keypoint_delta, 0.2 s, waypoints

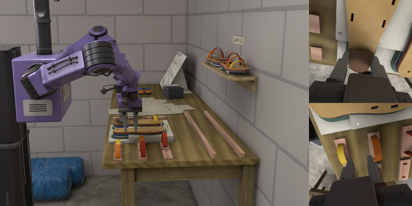R -99 435 1499, 0 100 0, 100 -1 8, 30. L -152 455 1757, 0 100 0, 7 0 -100, 49. Base. Camera 520, 0 21 98, 100 0 0

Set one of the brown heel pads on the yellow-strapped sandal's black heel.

R473505430499500498499501498 L501500499498501513500501487 B500500500
